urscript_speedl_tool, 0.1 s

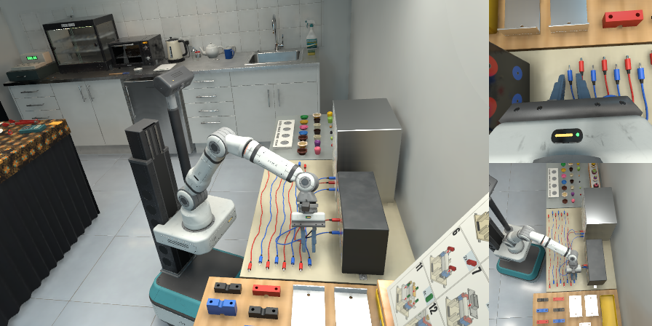R 124 857 895, -8 82 -56, -99 -1 13, 21. Base. Camera 909, -5 49 87, 99 11 0

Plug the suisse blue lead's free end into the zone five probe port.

speedl(in_tool([-0.005, -0.001, 0.028, -0.05, 0.00, 0.06]), a=5)
rq_move(207)
set_base([0.000, 0.000, 0.00])
